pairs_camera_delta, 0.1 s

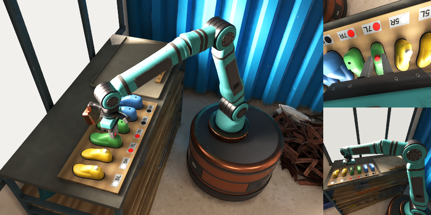R -208 114 1229, -1 72 70, -29 66 -69, 24. Camera 1025, 1 -72 -70

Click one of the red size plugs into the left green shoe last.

position x=+6 y=-34 z=-13
